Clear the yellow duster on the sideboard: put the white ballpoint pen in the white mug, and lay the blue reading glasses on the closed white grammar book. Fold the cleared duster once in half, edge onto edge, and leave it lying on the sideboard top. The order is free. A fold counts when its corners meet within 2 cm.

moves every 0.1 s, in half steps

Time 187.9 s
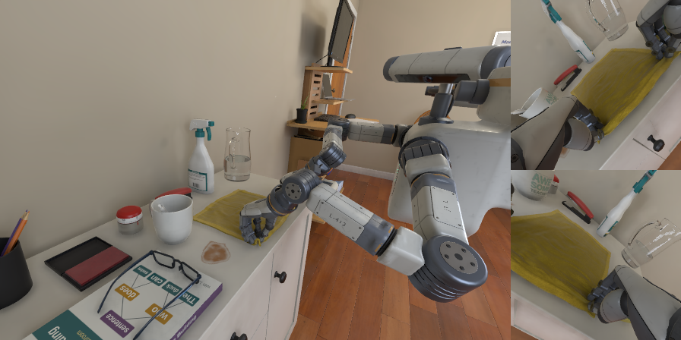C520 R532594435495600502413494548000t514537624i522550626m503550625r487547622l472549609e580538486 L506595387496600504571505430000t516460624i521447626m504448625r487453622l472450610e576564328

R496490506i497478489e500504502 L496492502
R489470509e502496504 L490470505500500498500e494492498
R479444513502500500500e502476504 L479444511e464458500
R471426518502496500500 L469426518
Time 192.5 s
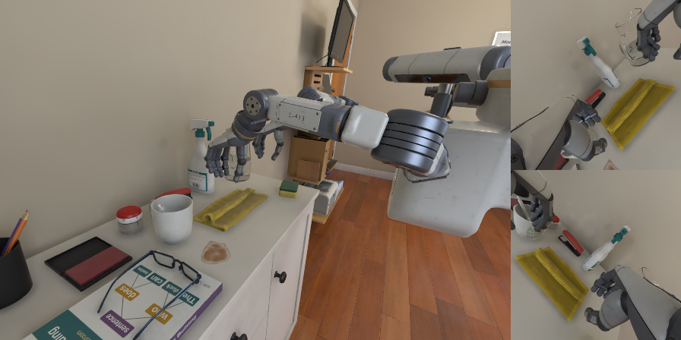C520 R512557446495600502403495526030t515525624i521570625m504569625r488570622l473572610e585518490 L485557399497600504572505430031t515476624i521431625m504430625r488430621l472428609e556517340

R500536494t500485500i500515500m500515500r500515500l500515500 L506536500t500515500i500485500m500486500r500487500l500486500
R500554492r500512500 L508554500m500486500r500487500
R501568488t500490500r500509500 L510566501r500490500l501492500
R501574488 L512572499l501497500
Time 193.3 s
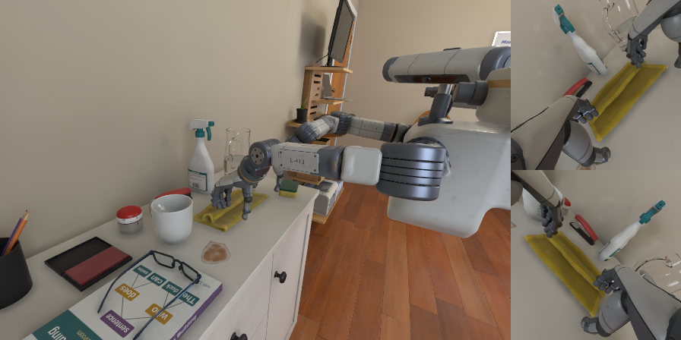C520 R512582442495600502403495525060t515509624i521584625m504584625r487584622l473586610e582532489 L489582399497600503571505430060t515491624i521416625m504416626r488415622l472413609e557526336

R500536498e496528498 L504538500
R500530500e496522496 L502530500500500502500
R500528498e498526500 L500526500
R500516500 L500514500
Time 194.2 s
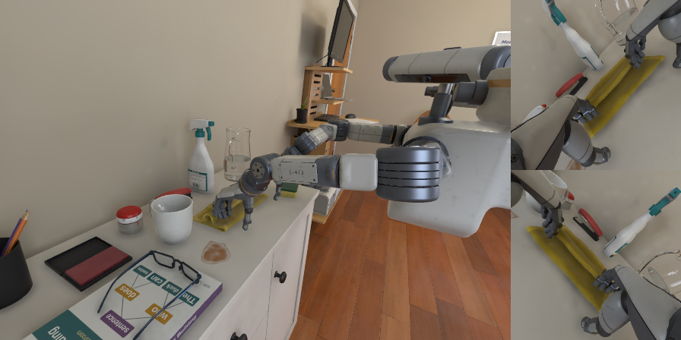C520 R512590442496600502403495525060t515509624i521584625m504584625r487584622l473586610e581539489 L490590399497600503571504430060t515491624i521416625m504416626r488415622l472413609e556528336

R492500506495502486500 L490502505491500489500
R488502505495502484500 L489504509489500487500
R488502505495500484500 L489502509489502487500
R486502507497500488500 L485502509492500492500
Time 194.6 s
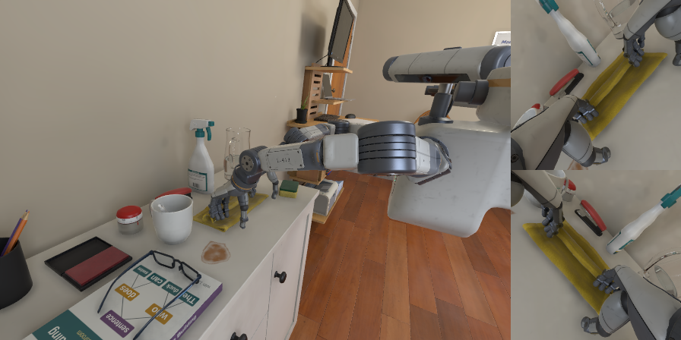C520 R510591443508600498404508525060t515509624i521584625m504584625r487584622l473586610e580539486 L487591401506600495571492430060t515491624i521416625m504416626r488415622l472413609e550521343

R483500511498500496500 L483500511
R481500511 L483500511
R481500511 L481500511
R481500511 L479500511500500500500
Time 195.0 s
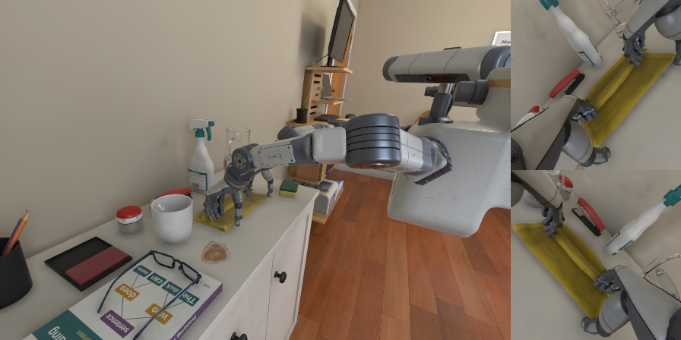C520 R506591445509600498404509525060t515509624i521584625m504584625r487584622l473586610e579539484 L484591403506600494571492430060t515491624i521416625m504416626r488415622l472413609e547520348

R481498511 L479498511
R481498511 L481498511
R481498511 L481498511
R481496511 L481496509
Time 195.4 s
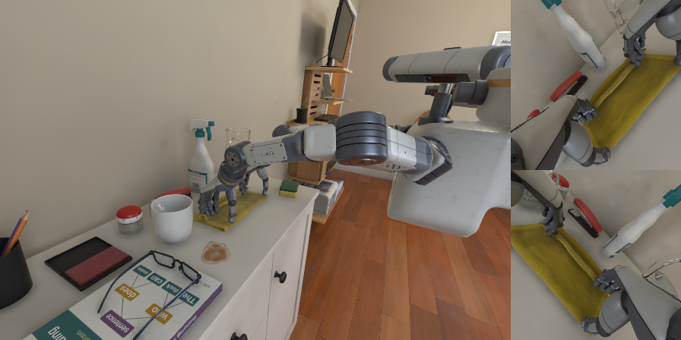C520 R502590448509600498404509525060t515509624i521584625m504584625r487584622l473586610e579539481 L480591405506600494571491430060t515491624i521416625m504416626r488415622l472413609e544520352

R481496511 L481494511
R481494511 L483496511
R481494509 L483496509
R488496505 L490498505
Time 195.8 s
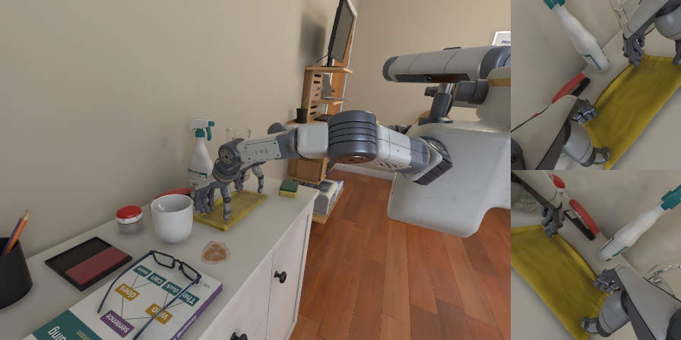C520 R498589450509600498404509525060t515509624i521584625m504584625r487584622l473586610e578539478 L475589407506600494571492430060t515491624i521416625m504416626r488415622l472413609e542520356

hold
L500498500
hold
hold
hold
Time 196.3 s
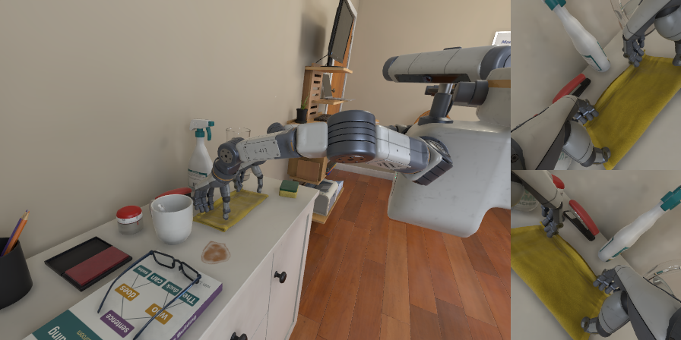C520 R498589450508600498404509525060t515509624i521584625m504584625r487584622l473586610e578539477 L475589408506600494571492430060t515491624i521416625m504416626r488415622l472413609e542520357

R492498506 L492498504
R485494511 L483496509
R483490511 L483490511
R486482507 L488480507
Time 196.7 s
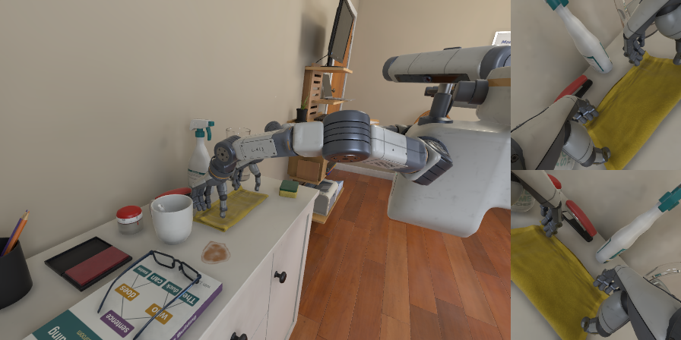C520 R495588452509600498404509525060t515509624i521584625m504584625r487584622l473586610e578538474 L473588409506600494571492430060t515491624i521416625m504416626r488415622l472413609e540520359

R492464504502500504500 L492462504502500502500
R498446500502500506500 L498448500504500504500
R506438498502500508500 L508438494506500506500
R517436491502500508500 L517436489506500506500
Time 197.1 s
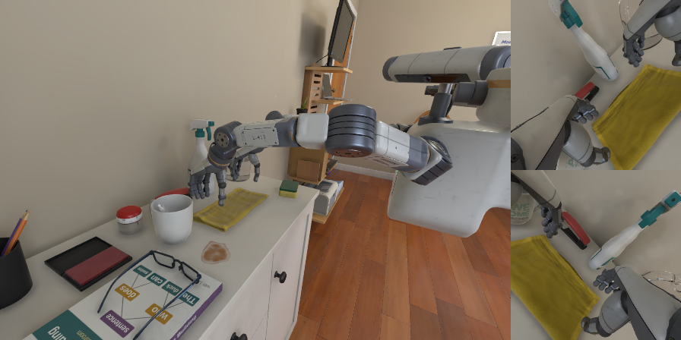C520 R494578452505600498403505525060t515509624i521584625m504584625r487584622l473586610e578533475 L472578409503600497571495430060t515491624i521416625m504416626r488415622l472413609e542517357

R531434484504500508500 L529434484506500506500
R541432476504500508500 L541434476506502504500
R546434475502500508500 L546434473506502504500
R541440476502500506500e519450521 L542442474504500504500
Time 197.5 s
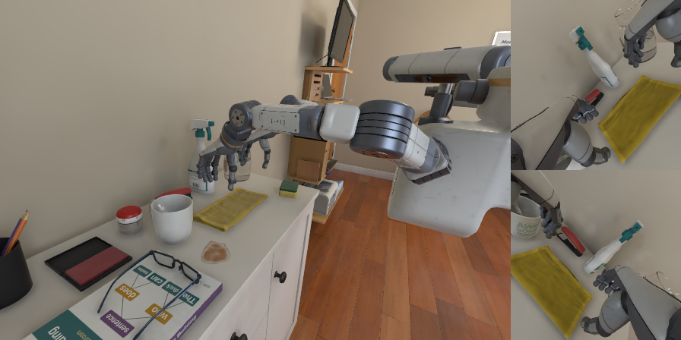C520 R502563448498600501403498525060t515509624i521584625m504584625r487584622l473586610e581524483 L480563405499600502571502430060t515491624i521416625m504416626r488415622l472413609e550515346

R533454482502500504500e513460511 L533454482504500504500
R523468487500500502500 L523470487
R510486493 L510486495500500500500
R502496498500500500500 L502496498500500500500
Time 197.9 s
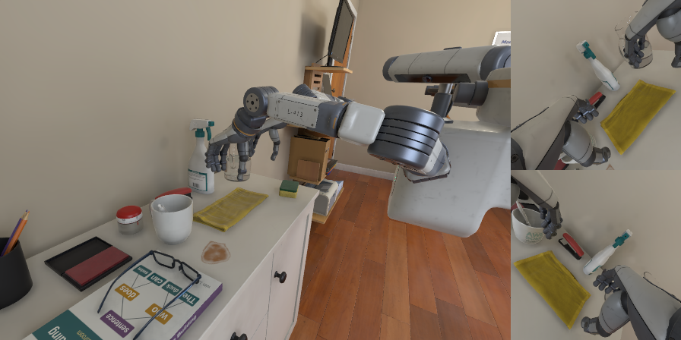C520 R507555445495600501403495525060t515509624i521584625m504584625r487584622l473586610e583518485 L485556402496600504571505430060t515491624i521416625m504416626r488415622l472413609e555516341

hold
hold
hold
hold
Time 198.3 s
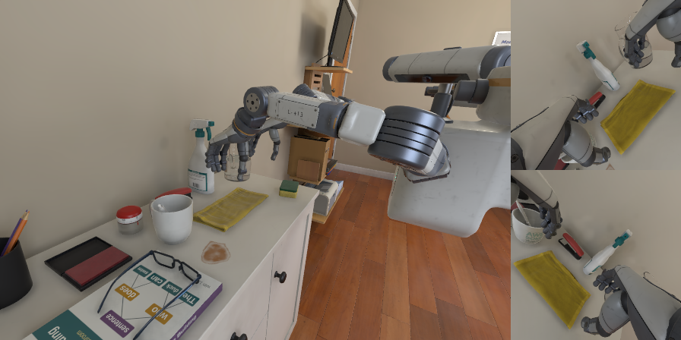C520 R507555445495600501403495525060t515509624i521584625m504584625r487584622l473586610e583518485 L485556402496600504571505430060t515491624i521416625m504416626r488415622l472413609e555516341

hold
hold
hold
hold
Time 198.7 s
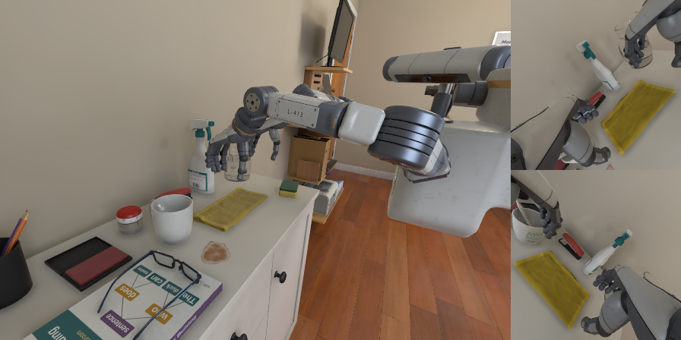C520 R507555445495600501403495525060t515509624i521584625m504584625r487584622l473586610e583518485 L485556402496600504571505430060t515491624i521416625m504416626r488415622l472413609e555516341

hold
hold
hold
hold
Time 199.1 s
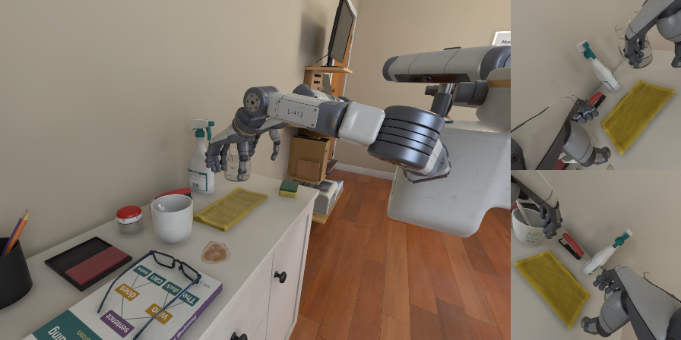C520 R507555445495600501403495525060t515509624i521584625m504584625r487584622l473586610e583518485 L485556402496600504571505430060t515491624i521416625m504416626r488415622l472413609e555516341

done
